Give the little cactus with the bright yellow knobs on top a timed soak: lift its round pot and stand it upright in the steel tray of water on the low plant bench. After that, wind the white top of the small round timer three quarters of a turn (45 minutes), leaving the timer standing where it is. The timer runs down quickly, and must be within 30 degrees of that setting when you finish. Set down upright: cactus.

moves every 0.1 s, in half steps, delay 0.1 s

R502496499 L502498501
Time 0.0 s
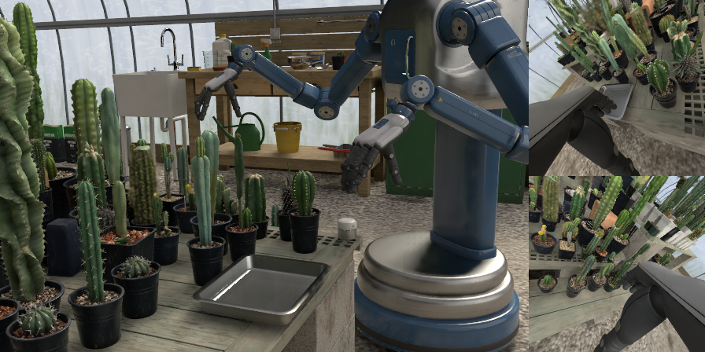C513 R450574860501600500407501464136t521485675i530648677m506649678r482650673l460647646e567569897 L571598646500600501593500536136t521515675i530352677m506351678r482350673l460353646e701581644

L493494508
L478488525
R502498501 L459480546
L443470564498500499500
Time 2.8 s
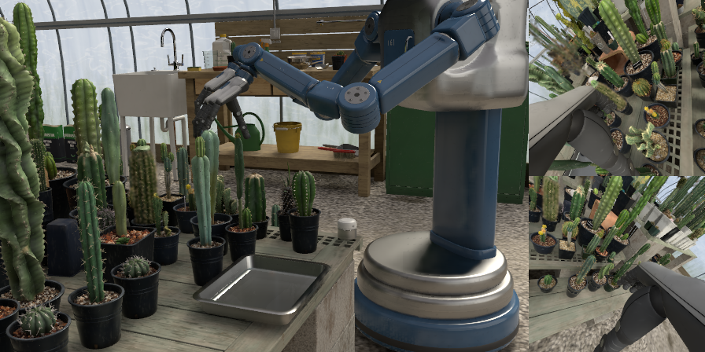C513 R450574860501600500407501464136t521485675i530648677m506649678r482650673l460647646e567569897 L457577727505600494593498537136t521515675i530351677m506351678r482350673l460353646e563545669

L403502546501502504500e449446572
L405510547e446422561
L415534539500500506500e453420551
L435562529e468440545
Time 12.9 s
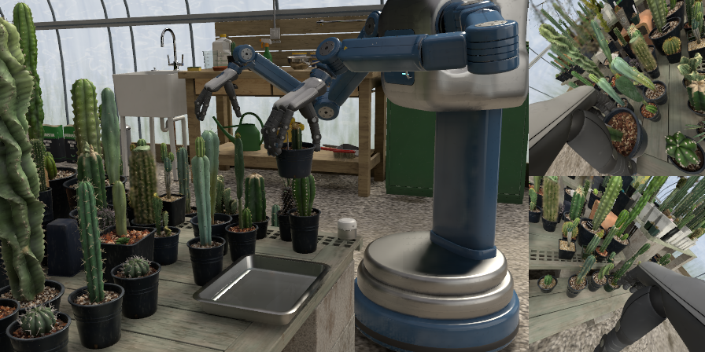C513 R450574860501600500407501464136t521485675i530648677m506649678r482650673l460647646e568569897 L516574648503600494595499531111t521501677i530367678m506369678r482372672l461370654e633505593

L478510393499500502500e534490491
L476510393
L476512393499502502500
L475522396
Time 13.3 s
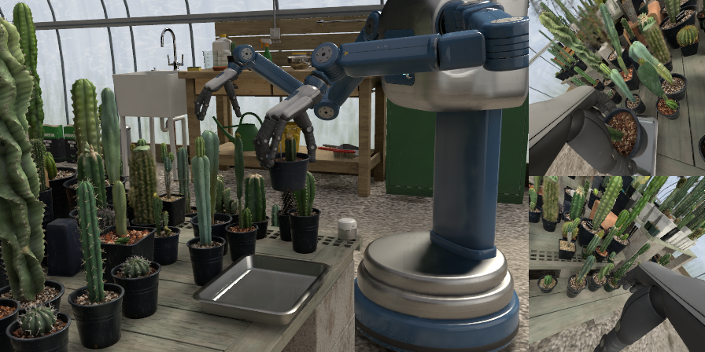C513 R450574860501600500407501464136t521485675i530648677m506649678r482650673l460647646e568569897 L511578626503600494596499530111t521501677i530367678m506369678r482372672l461370654e640504591

L475534401
L476552412497500503500
L477568424e488520505
L479584444e479528508
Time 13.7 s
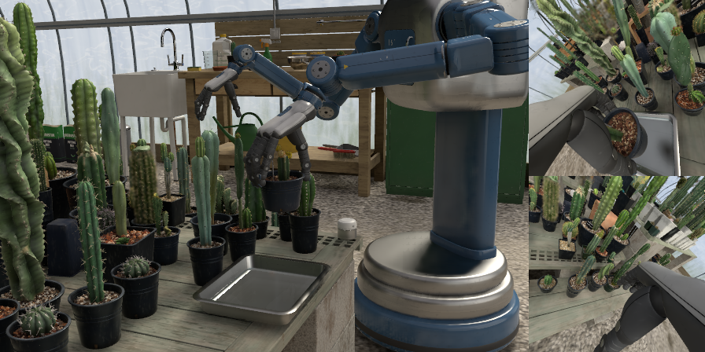C513 R450574860501600500407501464136t521485675i530648677m506649678r482650673l460647646e568569897 L506589607503600494596499529111t521501677i530367678m506369678r482372672l461370654e640507591

L483594459499500502500e474536511
L487602475e469542514
L488606486e468544516
L488608492e467550519
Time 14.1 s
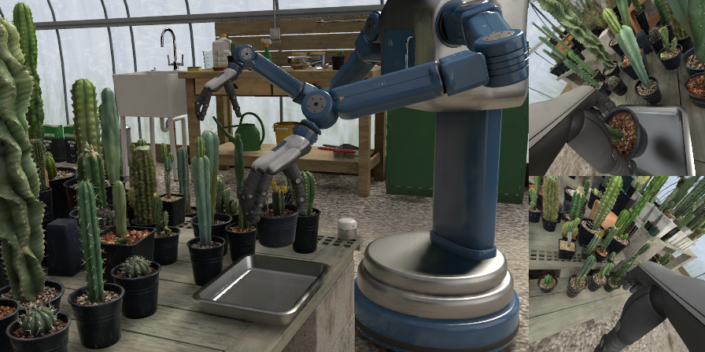C513 R450574860501600500407501464136t521485675i530648677m506649678r482650673l460647646e568569897 L503610600503600494596499529111t521500677i530367678m506369678r482372672l461370654e635514594

L489606495t502483501i499510501e466554521
L492596498e468550522
L494580498e471546521
L497560503e478532516
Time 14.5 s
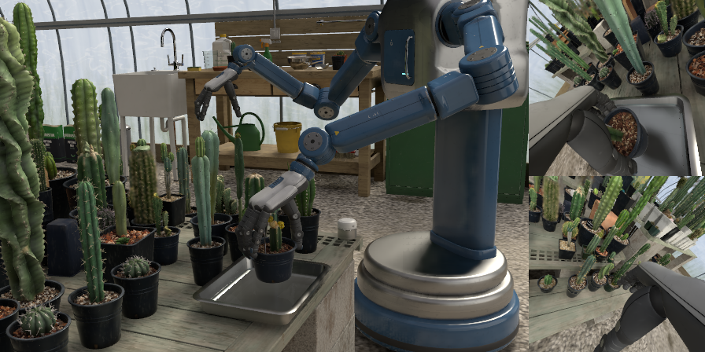C513 R450574860501600500407501464136t521485675i530648677m506649678r482650673l460647646e568569897 L501631598503600494596499529111t522500677i530367678m506369678r482372672l461370654e630523598

L499544504
L501530504t499483501
L501518502
L502508501
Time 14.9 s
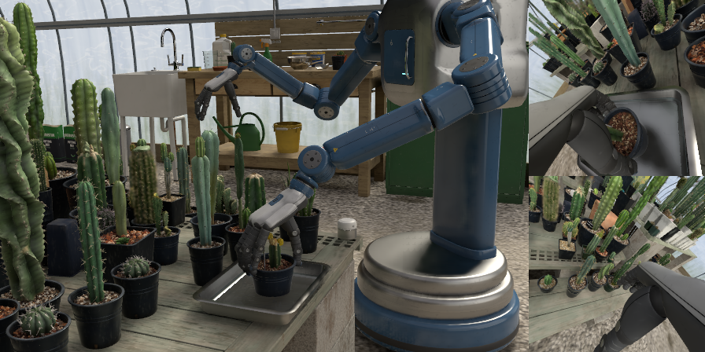C513 R450574860501600500407501464136t521485675i530648677m506649678r482650673l460647646e568569897 L501638598502600493596500529111t522500677i530367678m506369678r483372672l461370654e628527599

hold
hold
hold
Lt500487502i500507501m500504500
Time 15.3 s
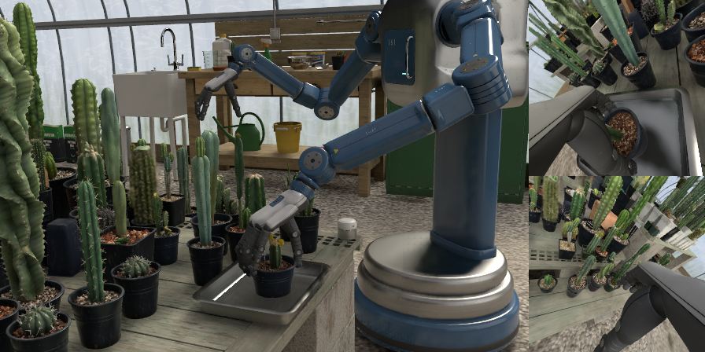C513 R450574860501600500407501464136t521485675i530648677m506649678r482650673l460647646e568569897 L501639598502600493596500529111t521501677i530368678m506370678r483372672l461370654e628527599

Lt500496501i500502501m500501500
L501500502t501500500i500499500m500499500
L501500502t501500500r500499500l500499500
Lt501500500m500499500r500498500l500498500
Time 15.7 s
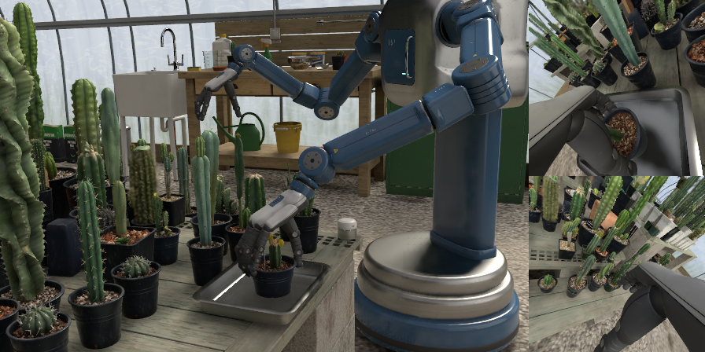C513 R450574860501600500407501464136t521485675i530648677m506649678r482650673l460647646e568569897 L501639598502600493596500529114t521503677i530366678m506368678r483372672l461369654e628527599

Lt500501500i500499500m500499500
Lt500503500i500497500m500497500r500496500l500497499
Lt500507500i500493500m500492500r500491500l500494497
Lt500508500i500493501m500489500r500488500l500490495
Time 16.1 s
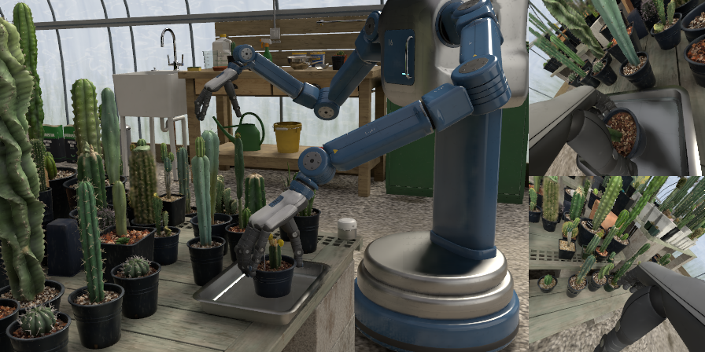C513 R450574861501600500407501464136t521485675i530648677m506649678r482650673l460647646e568569897 L501639598502600493596500529122t521506677i530362678m505365678r482367673l461366652e628527599

L502496501t500507499i500492500m500489500r500489500l500489495
L502486501r500491500l499491496
L502472501t500501500
L501450502r500497500l500499500
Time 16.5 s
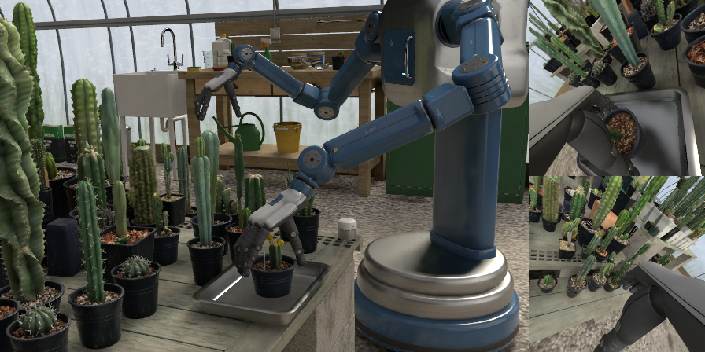C513 R450574860501600500407501464136t521485675i530648677m506649678r482650673l460647646e568569897 L501636598502600493596500529136t521513676i530355678m505354678r482354673l460354647e628526599

L501434504
L498418506e506464487
L500410506e504458487
L502406507
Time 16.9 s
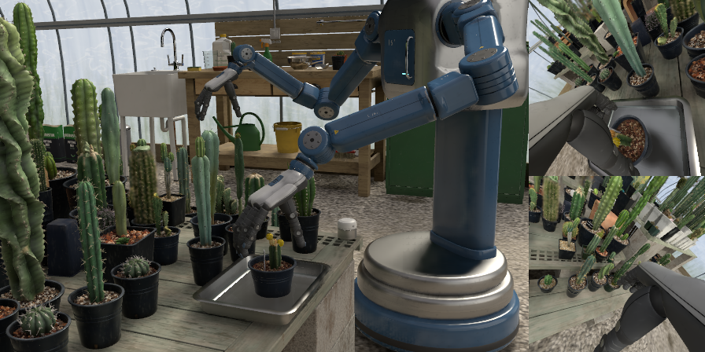C513 R450574860501600500407501464136t521485675i530648677m506649678r482650673l460647646e568569897 L501621599502600493596501529136t521513676i530355678m505354678r482353673l460355647e632519596

L500408506
L501424504
L501444502
L501470502
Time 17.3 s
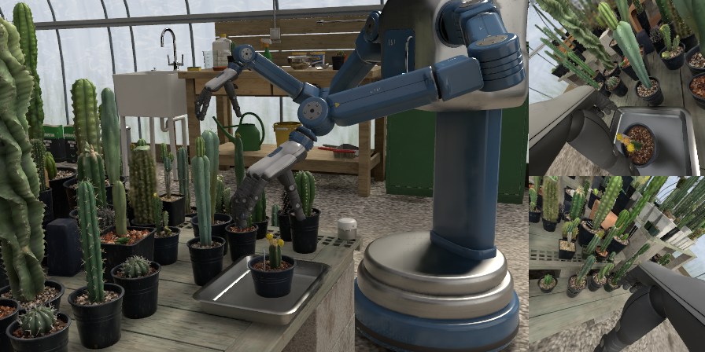C513 R450574860501600500407501464136t521485675i530648677m506649678r482650673l460647646e568569897 L500606601502600493596500529136t521513676i530355678m505354678r482353673l460355647e634514594

hold
hold
hold
hold
hold
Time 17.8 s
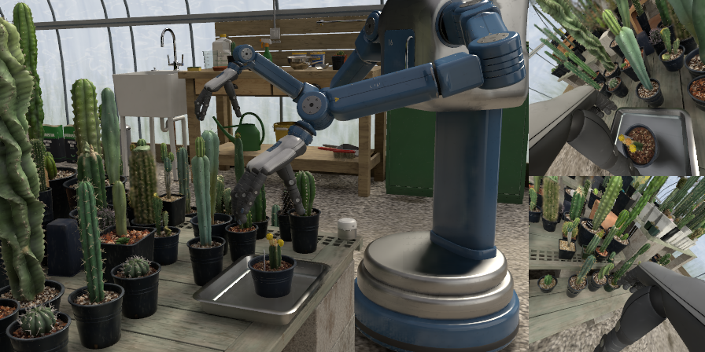C513 R450574860501600500407501464136t521485675i530648677m506649678r482650673l460647646e568569897 L500605601502600493596500529136t521513676i530355678m505354678r482353673l460355647e634513594

L501498502
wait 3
Lm500502500
Lt500501500i497498499m500521499r500511501l500502501
Lt500502500i494498499m501561478r500552492l501524508
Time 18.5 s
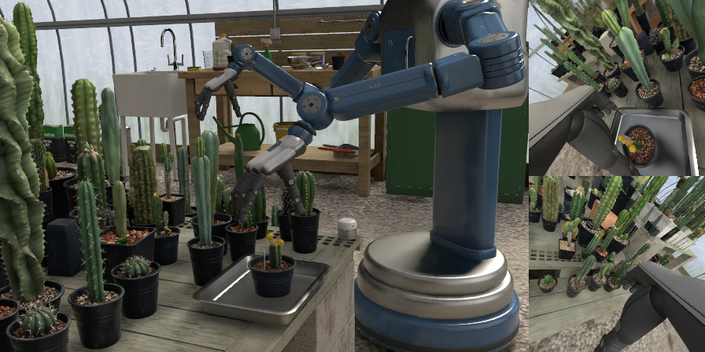C513 R450574860501600500407501464136t521485675i530648677m506649678r482650673l460647646e568569897 L500605601502600493596500529135t521513676i529355678m505359678r482356673l460355647e634513594

Li493497498m503577444r502580461l508570497
Lt500502499m503556434r504572428l511587460
Li497497499m502523452r504536437l507559434
Lt500501500l503520445
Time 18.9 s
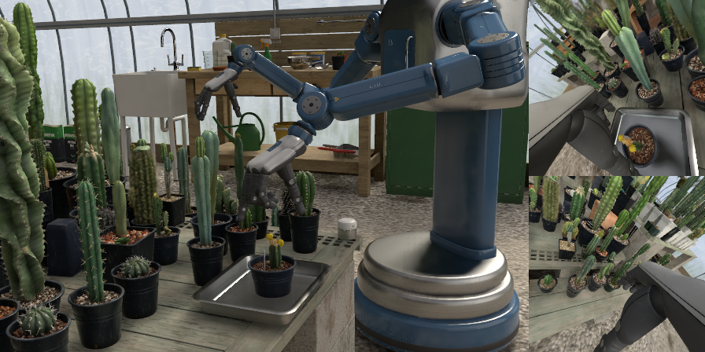C513 R450574860501600500407501464136t521485675i530648677m506649678r482650673l460647646e568569897 L500605601502600493596500529098t521515675i522356678m508437612r486443608l470446612e634513594

Lm500501494l500499474
Lr500500497l501500496
Lr500500497l501500497
Lr500500497
L507498506500498500500t500492502i500509502r500500496l500499497
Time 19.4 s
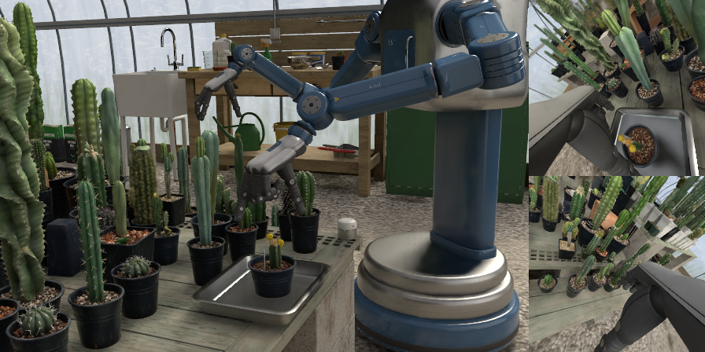C513 R450574860501600500407501464136t521485675i530648677m506649678r482650673l460647646e568569897 L500605601502600493596500529100t521516675i521352676m508438606r486443598l470446587e634513594

L516500524499494502500t500489502i500513502
L532502545499488502500t500487501i500514501
L548506569500482500500t500489500i500511500e515508498
L558508586500478500500t500491500i500510500e508510500
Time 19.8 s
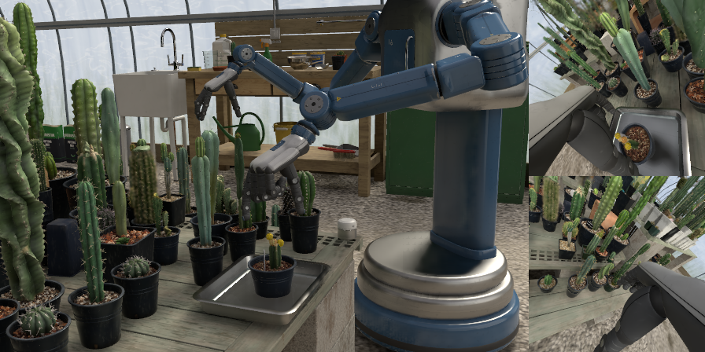C513 R450574860501600500407501464136t521485675i530648677m506649678r482650673l460647646e568569897 L504605607502600493594501535079t521503677i521366678m508438606r486443595l470445585e637514593

L561508596500478500500t500491500i500510500
L562508594501478498500t500490500i500510500
L562510592501476498500t500490500i500511500
L562510594501476498500t500490500i500505500e483524509
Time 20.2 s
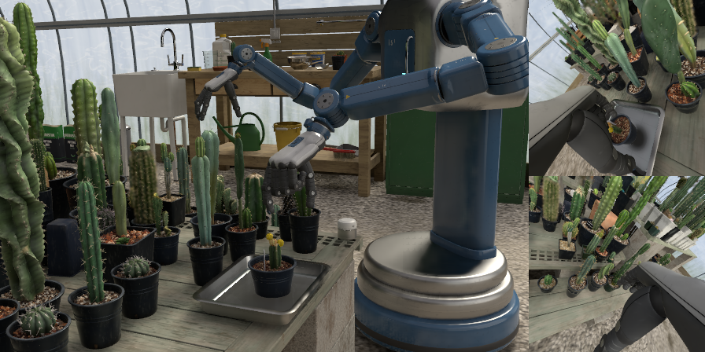C513 R450574861501600500407501464136t521485675i530648677m506649678r482650673l460647646e568569897 L517607626502600494587502549061t521491677i522379678m508438606r486443594l470445585e639518594

L562510594501476498500t500498500i500501500e476526512
L562510594501478496500t500496500i500506500m500500498r500499498l500500499e468530516
L562510594501478496500t500502500i500501500m500500499r500500499l501500500e465538519
L562510594501476498500t500498500i500502500e460542521
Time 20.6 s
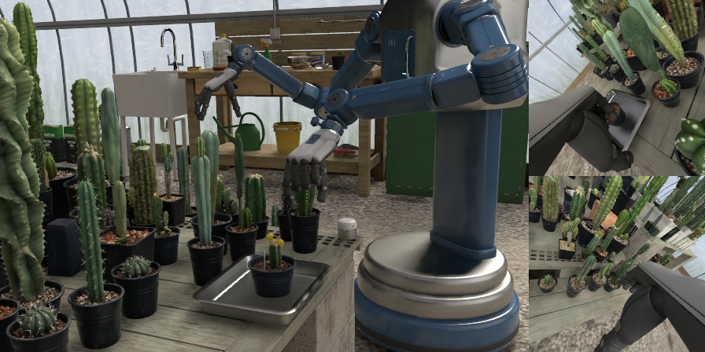C513 R450574861501600500407501464136t521485675i530648677m506649678r482650673l460647646e568569897 L529608645502600495577502564052t521485677i522386678m508438605r486443594l470445584e635524596

L563510596501476498500t500496500i500503500e452546527
L561510596501478496500t501488499i501512499m500500497r500499497l500499497e448550533
L562510594501478496500t500499500i500499500m500500501r500499500l500500501e447554538
L562512594501476496500t499500500i500496500r500500501l500500501e448562543
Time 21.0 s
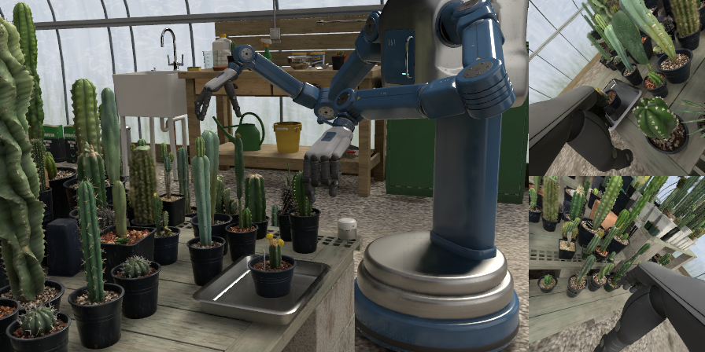C513 R450574861501600500407501464136t521485675i530648677m506649678r482650673l460647646e567569897 L542610665503600496565502576041t522478677i522393678m508438603r486443592l470444583e627534602

L564514594501476496500t499504500i499492500e445566550
L560516587501478496500e448566555
L549520573501482496500e446544549
L538526561501484496500e423498535
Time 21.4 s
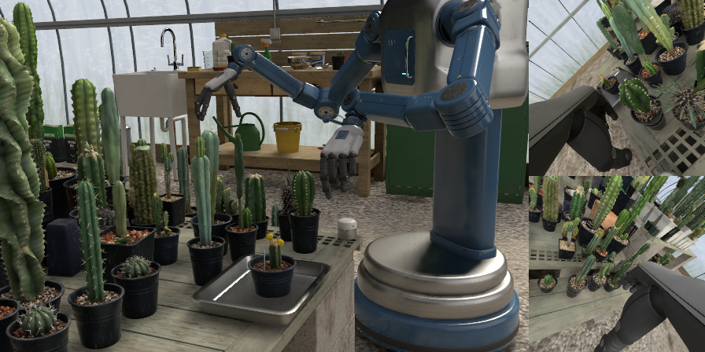C513 R450574861501600500407501464136t521485675i530648677m506649678r482650673l460647646e567569897 L554613683503600497552501586048t521481677i521385678m508438606r486443594l470445585e618546612

L535530556501484498500e397460532
L539542560501482498500e382452544
L544554563499478496500e388474560
L538552555499480496500e415496562
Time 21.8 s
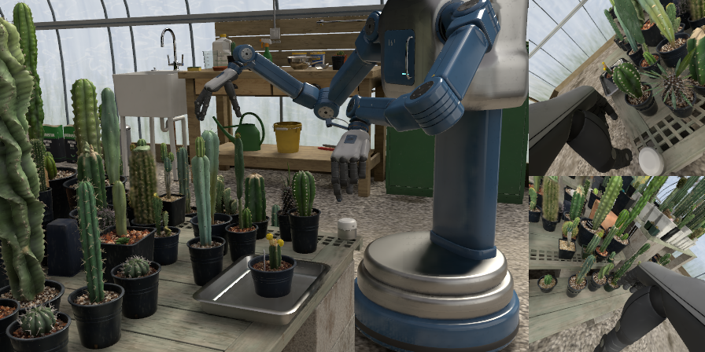C513 R450574861501600500407501464136t521485675i530648677m506649678r482650673l460647646e567569897 L561621695503600498540501592049t521481677i521385678m508438606r486443594l470445585e597540621

L529540542501486496500e446506549
L516522522501492496500e471502527
hold
hold
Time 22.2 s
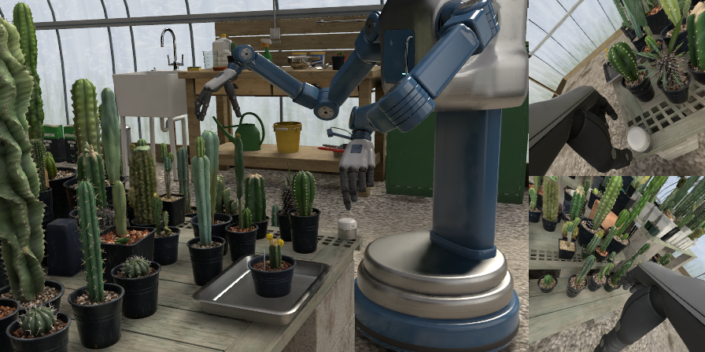C513 R450574860501600500407501464136t521485675i530648677m506649678r482650673l460647646e567569897 L566628703504600498531501595049t521481677i521385678m508438606r486443594l470445585e589541627

hold
L498520501
L493544504
L490566505e497524518
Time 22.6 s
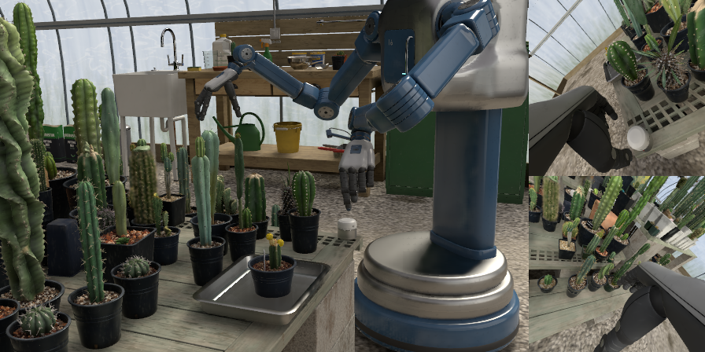C513 R450574861501600500407501464136t521485675i530648677m506649678r482650673l460647646e568569897 L566630703505600498531500595049t521481677i521385678m508438606r486443594l470445585e590543628

L488570505e496522520
L493556502e500520515
L500536500e503516509
L502516499e501506502
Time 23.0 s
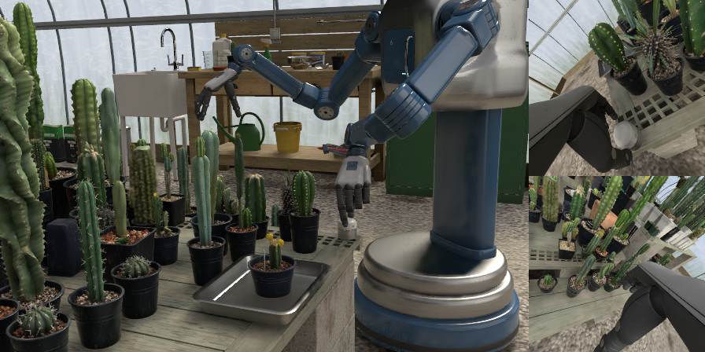C513 R450574861501600500407501464136t521485675i530648677m506649678r482650673l460647646e567569897 L564643704505600498531500595049t521481677i521385678m508438606r486443594l470445585e589547631

hold
hold
hold
Lt500494500i500503500
Lt500492500i500505500
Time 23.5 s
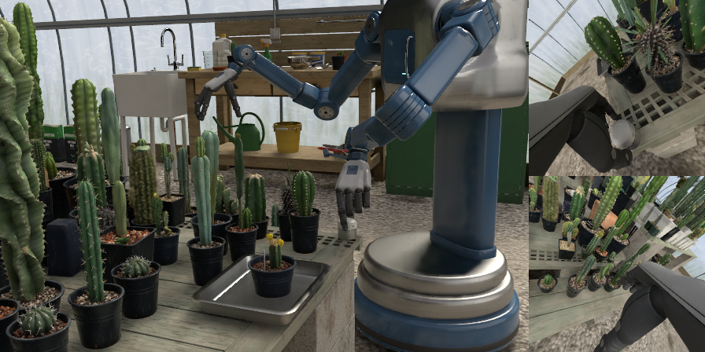C513 R450574861501600500407501464136t521485675i530648677m506649678r482650673l460647646e567569897 L564645704505600498531500595049t521481677i521385678m508438606r486443594l470445585e590547631

hold
Lt500496500i500505500
Lt500501500i500505500
hold
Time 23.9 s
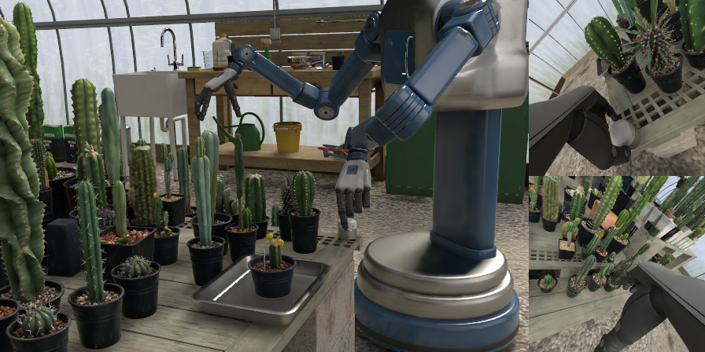C513 R450574861501600500407501464136t521485675i530648677m506649678r482650673l460647646e567569897 L564645704505600498531500595039t521474677i521391678m508438606r486443594l470445585e590547631

Li500504500
Li500504500
Li500504500
Lt500495500i500503500m500500499r500500499
Lt501487498i501510498m500500497r500499497l500499497
Lt502477496i502520496m500500495r500500496l501500496
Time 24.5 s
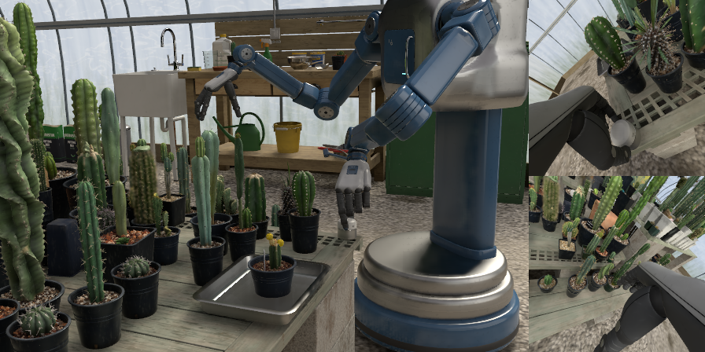C513 R450574861501600500407501464136t521485675i530648677m506649678r482650673l460647646e567569897 L564645704505600498531500595036t521474677i522395678m509438604r486443593l470444584e590547631

Lt502473495i503525495m500500495r500500496l501499496
Lt502475495i503524495m500500495r500500496l501499496
L500504500t502473495i503526494m500500496r500500496
L500512500m501500496r500500496l500499497
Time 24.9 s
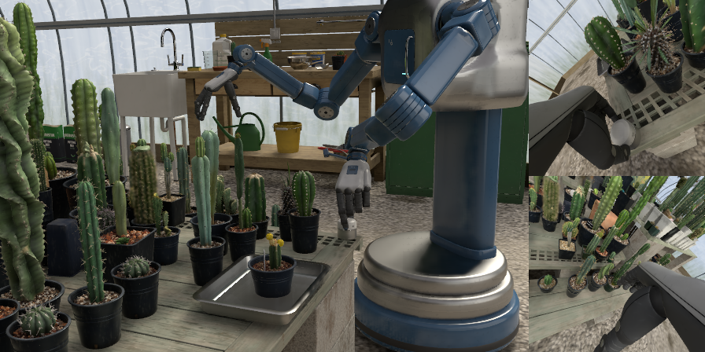C513 R450574861501600500407501464136t521485675i530648677m506649678r482650673l460647646e567569897 L564645704505600498531500595034t520473676i522396678m509438598r486443588l470443579e590547631

L500518500m501500496r500499496l500499497
L500522500m500500496r499499496l500499497
L502524501t504473494m500500496r499499496l500499497
Lm500499496r499499496l500499497
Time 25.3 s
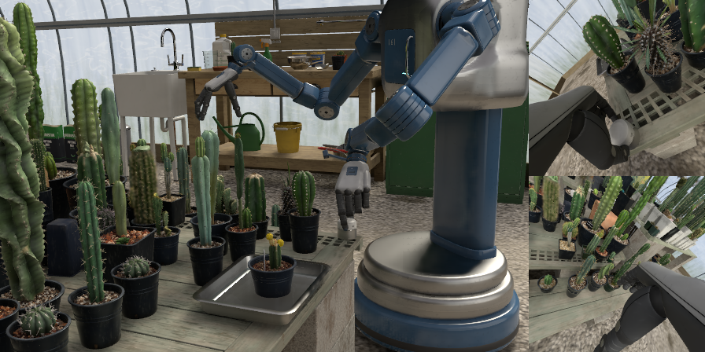C513 R450574861501600500407501464136t521485675i530648677m506649678r482650673l460647646e567569897 L563646704505600498531500595034t519472676i521397677m509438593r486442583l469442575e590548632

hold
hold
L504514499500514500500m500499498r500498499l500500499
L504514499500530500500
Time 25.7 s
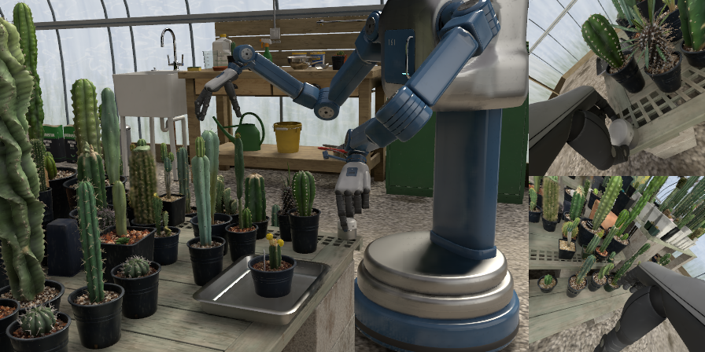C513 R450574861501600500407501464136t521485675i530648677m506649678r482650673l460647646e567569897 L564646704504600498534501594034t519472676i521396677m509437590r486441580l469441573e590547632

L502514501500546500500e484466489
L502514501501556498500e482454484
L504514501501562498500e490454478
L504514499500562500500e520476466
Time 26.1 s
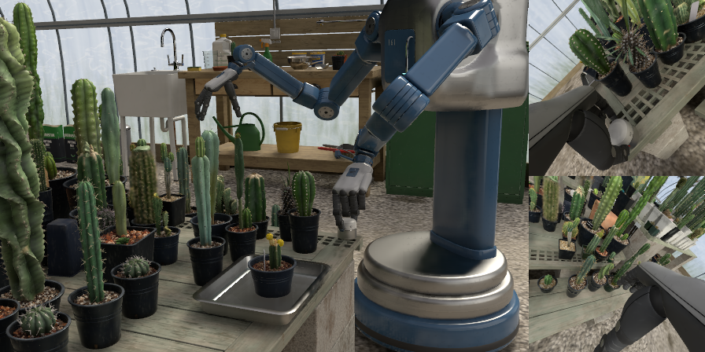C513 R450574861501600500407501464136t521485675i530648677m506649678r482650673l460647646e567569897 L563647704504600496566500575035t519472676i521396677m509436589r486440580l469441572e587539628

L504514499500552500500e538496463
L504514499502540501500e544504465
L504514499502524501500e531508480
hold
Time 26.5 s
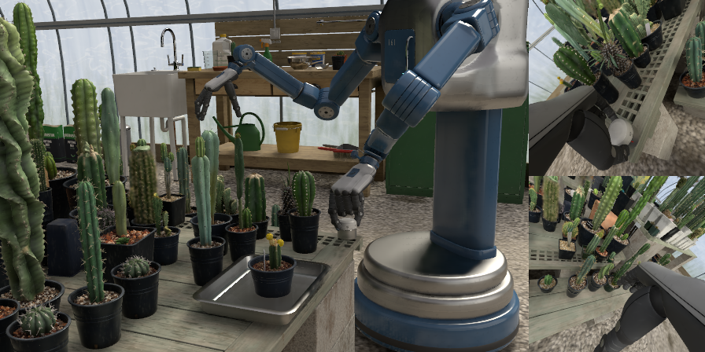C513 R450574861501600500407501464136t521485675i530648677m506649678r482650673l460647646e567569897 L563647704503600495585500553035t520472676i521396677m509436589r486440580l469441572e593537622

hold
hold
Le522522496
L504514501e542540492
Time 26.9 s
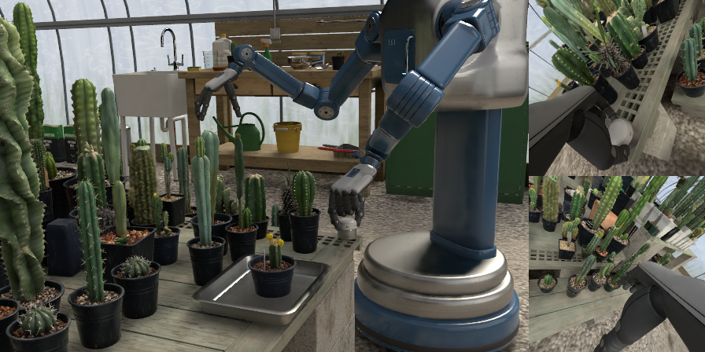C513 R450574861501600500407501464136t521485675i530648677m506649678r482650673l460647646e567569897 L563647704503600495585500553035t519472676i521396677m509436589r486440580l469441572e595538621

Le555548489
Le557548492
L504514499e556546494
Le556546496
